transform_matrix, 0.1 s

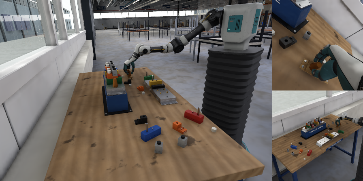R 513 -624 932, 0 0 -100, 87 -50 0, 21, tips 15 29 125, 24 65 126, 6 66 125, -10 40 66, -21 39 60. Base. Camera 1407 452 1327, -62 -69 -37, -74 68 -4
matrix: 0.496 0.869 0.000 0.513 0.869 -0.496 -0.003 -0.624 -0.003 0.001 -1.000 0.932; gripper: 0.021; thumb: 0.015 0.029 0.125; index: 0.024 0.065 0.126; middle: 0.006 0.066 0.125; ring: -0.010 0.040 0.066; little: -0.021 0.039 0.060
base: 0.000 0.000 0.000

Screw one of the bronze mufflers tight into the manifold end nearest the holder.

matrix: 0.496 0.868 0.000 0.513 0.868 -0.496 -0.003 -0.624 -0.003 0.002 -1.000 0.932; gripper: 0.002; thumb: 0.015 0.034 0.125; index: 0.024 0.059 0.126; middle: 0.006 0.061 0.125; ring: -0.010 0.039 0.066
